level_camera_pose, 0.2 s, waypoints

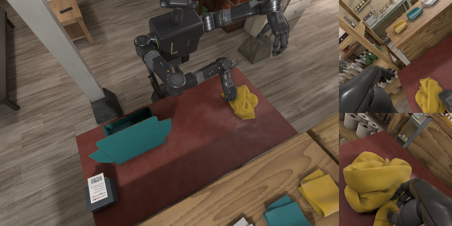R 327 911 609, 1 100 -2, 44 -2 -90, 20, tips 15 31 125, 20 75 125, 4 58 126, -12 57 122, -28 59 109. L 411 550 637, 0 100 0, -44 0 90, 96, tips 15 12 123, 21 -106 124, 4 -106 125, -13 -107 122, -28 -104 102. Base. Camera 932, -4 88 48, 100 5 0
R582728402501600498544498410020t500500500i500500500m500500500r500500500l500500500 L603638409500600500456500590096t500500500i500500500m500500500r500500500l500500500 B500500500

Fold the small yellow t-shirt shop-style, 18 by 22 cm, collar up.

R581729402500600500544500410013t500505500i500500501m500494500r500494500l500494500
